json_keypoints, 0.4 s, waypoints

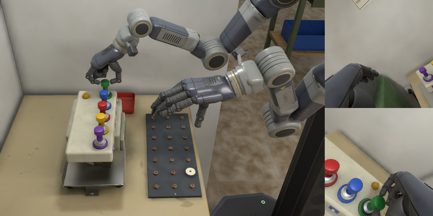R 635 -170 988, 0 0 -100, 100 -1 0, 18, tips 18 24 106, 17 70 108, 7 44 70, -9 40 61, -22 39 56. L 466 191 1138, 47 0 -88, -88 -1 -47, 96, tips 15 12 123, 21 -106 124, 4 -106 125, -13 -107 122, -28 -104 102. Base. Camera 610 819 1661, -13 -78 -62, -99 14 4
{"right": {"points": [634.3, -170.2, 1108.0, 615.7, -169.4, 988.0, 653.7, -169.9, 988.1], "thumb": [17.8, 23.6, 106.1], "index": [17.4, 69.5, 107.7], "middle": [6.6, 43.6, 70.1], "ring": [-9.4, 39.6, 61.1], "little": [-21.6, 39.3, 55.7]}, "left": {"points": [409.5, 190.5, 1243.9, 414.9, 190.6, 1110.7, 517.2, 191.3, 1165.4], "thumb": [15.1, 12.0, 123.1], "index": [21.1, -105.7, 124.2], "middle": [4.0, -106.2, 125.3], "ring": [-12.5, -106.9, 121.5], "little": [-28.1, -104.4, 102.2]}, "base": [0.0, 0.0, 0.000]}

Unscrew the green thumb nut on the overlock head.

{"right": {"points": [634.0, -168.4, 1108.3, 623.9, -157.7, 988.3, 643.7, -180.9, 988.4], "thumb": [17.6, 28.6, 106.1], "index": [17.3, 64.5, 107.6], "middle": [6.6, 43.6, 73.6], "ring": [-10.4, 40.6, 66.3], "little": [-20.6, 39.3, 59.2]}, "left": {"points": [411.2, 191.7, 1243.8, 415.5, 191.4, 1110.6, 518.3, 191.7, 1164.4]}, "base": [-0.6, 0.4, 0.000]}
